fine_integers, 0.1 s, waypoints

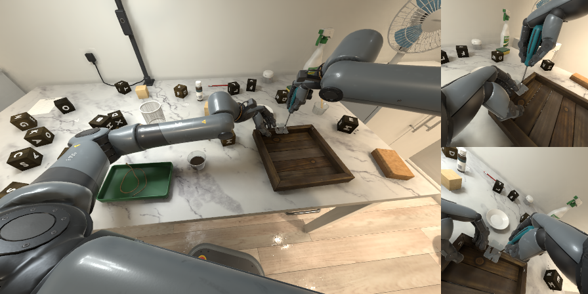R 610 -138 135, -1 0 -100, 98 22 -1, 1, tips 25 36 122, 25 62 126, 6 45 119, -14 43 56. L 561 -73 65, -14 -71 -69, -98 22 -3, 34, tips 17 -22 124, 26 -72 125, 6 -72 124, -15 -73 121. Base. Head 13 50. Camera 123 17 439, 63 14 -76, 22 -98 0
60998,-13777,13548,-19620,-24470,102,94,2489,3627,12241,2483,6214,12603,560,4527,11876,-1360,4319,5623,56086,-7341,6545,15122,-19133,6822,3406,1672,-2156,12353,2583,-7216,12451,560,-7208,12448,-1488,-7262,12095,0,0,0,2193,8664

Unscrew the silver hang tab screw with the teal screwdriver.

61124,-14170,13042,-14559,-27632,115,57,2346,5078,11734,2283,4508,11989,560,4637,12061,-1349,4324,5615,56121,-7354,5387,15189,-18929,6560,3430,1698,-2085,12373,2601,-7211,12454,560,-7205,12452,-1488,-7558,12182,0,22,0,2133,8664
